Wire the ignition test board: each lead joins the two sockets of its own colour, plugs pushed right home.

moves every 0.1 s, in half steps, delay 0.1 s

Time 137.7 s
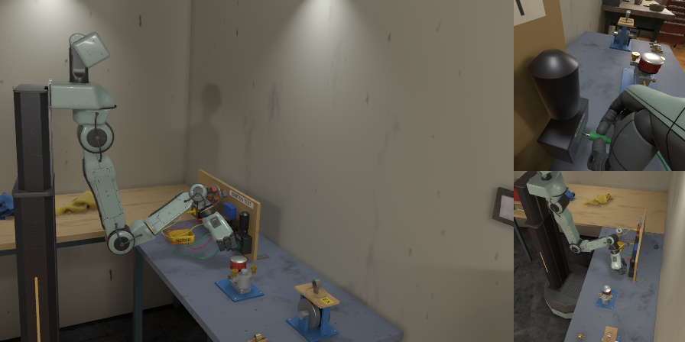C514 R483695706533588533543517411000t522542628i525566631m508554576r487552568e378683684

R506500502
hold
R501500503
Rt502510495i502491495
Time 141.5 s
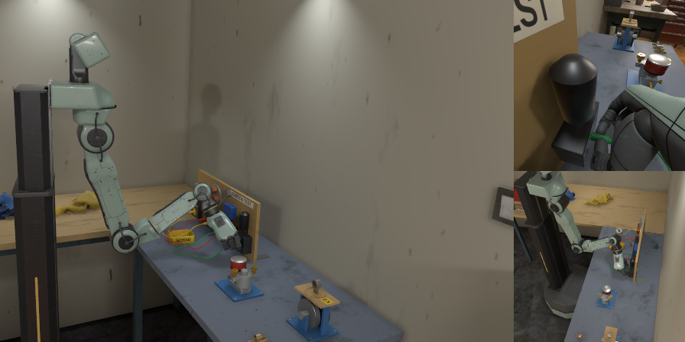C514 R487695708533588533543517411000t519543628i525566632m508554575r486553567e381682686

R498500499i499501500
Rt500499500i500501500
Rt500499500i500501500
Rt500497500i500503500
Rt501493500i499508499m500499504r501498504
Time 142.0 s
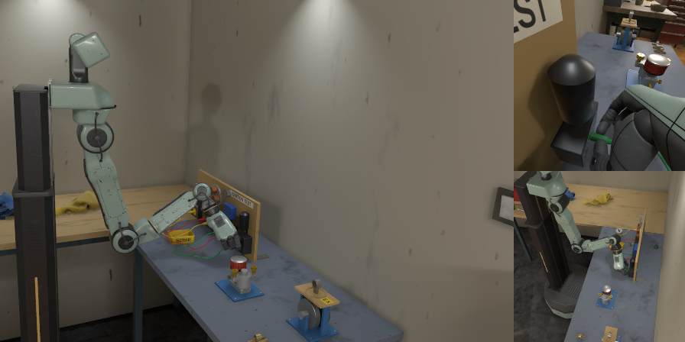C514 R487695708533588533543517411001t519541628i525568632m508554575r486553567e381682685

Rt502491500i499511498m500499507r501497507
Rt502495500i499507498m500500507r501497508
R500498500t502500500i500502499m500500507r500498507
R495492496t501502500i500499500m500500506r500499505
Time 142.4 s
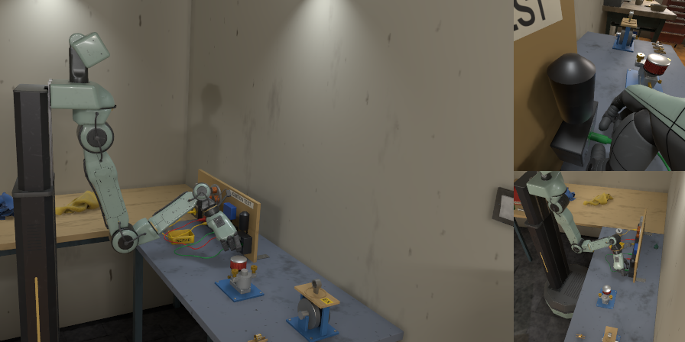C514 R487695708533588533543517411014t521533628i523578630m508553582r487549574e381682685

R490484492m500499505r500500503
R484474487500496500500m500499503r500500502
R479464483498494499500
R479458483497486497500m500500501
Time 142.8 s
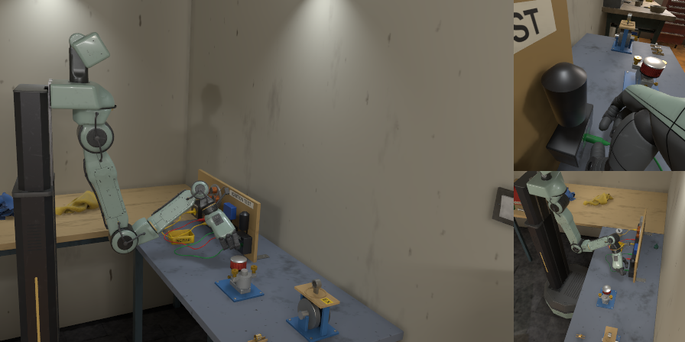C514 R485692706533588534544517412011t522535628i524578630m508552588r487548579e381682685

R480456485495478496500
R479454487493472495500
R481456488493468495500
R482456490493464495500
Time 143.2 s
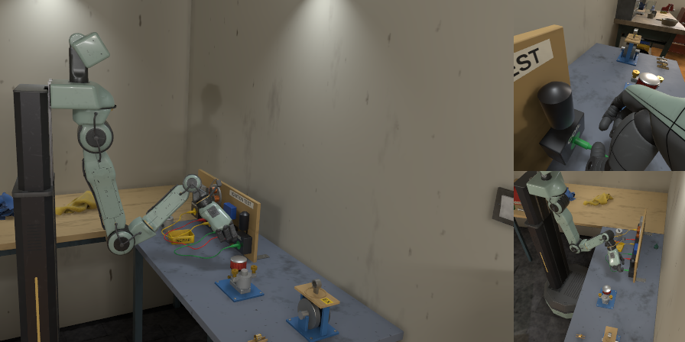C514 R480682703531588536557513419011t522535628i524578630m508552589r487548580e378683683

R484454491494464493500
R484454491494466493500
R482456490493466495500
R484458491493466495500
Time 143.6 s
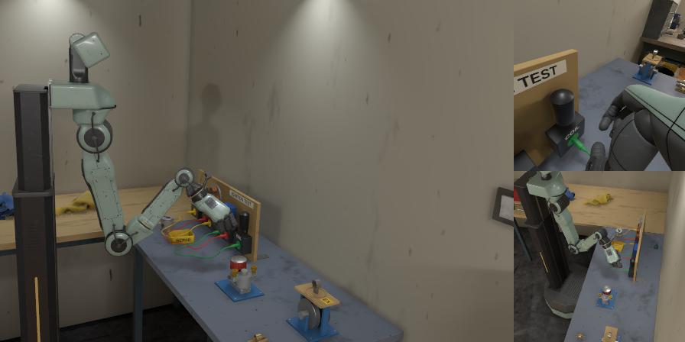C514 R476672701525589539578506437011t522535628i524578630m508552589r487548580e378683681

R486462492495470496500
R490472494497478497500
R493482495497486497500
R496490498
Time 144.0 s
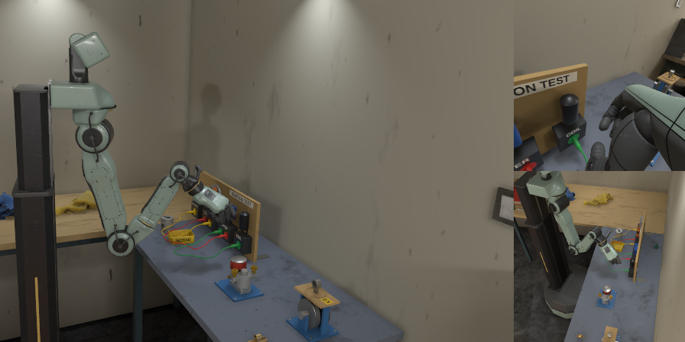C514 R472663699519590540590501456011t522535628i524578630m508552589r487548580e381682679

R500496500500498500500
hold
hold
hold
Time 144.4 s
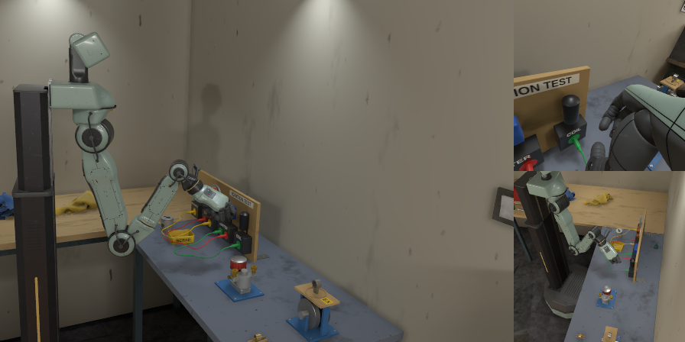C514 R472662699518590540591500459011t522535628i524578630m508552589r487548580e382682679

hold
hold
hold
hold
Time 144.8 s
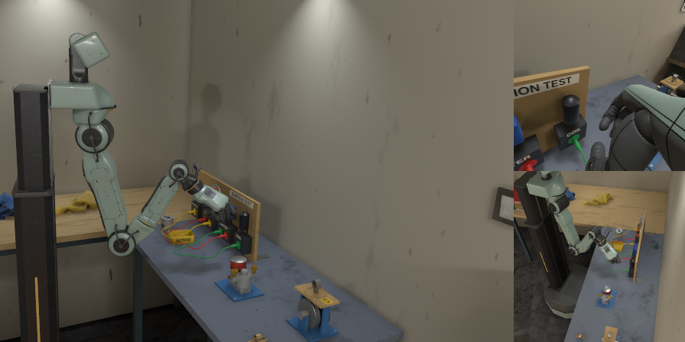C514 R472662699518590540591500458011t522535628i524578630m508552589r487548580e382682679

hold
hold
hold
hold
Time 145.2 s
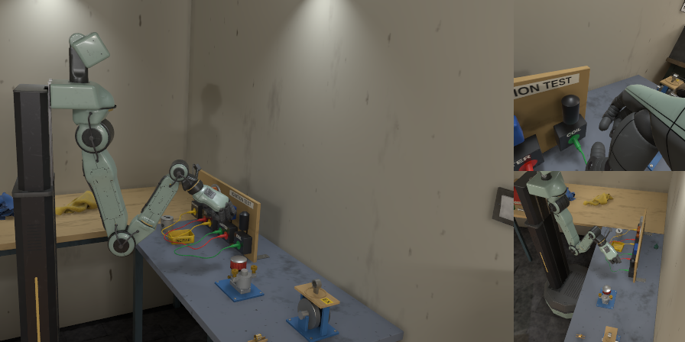C514 R472662699518590540591500458011t522535628i524578630m508552589r487548580e382682679

done
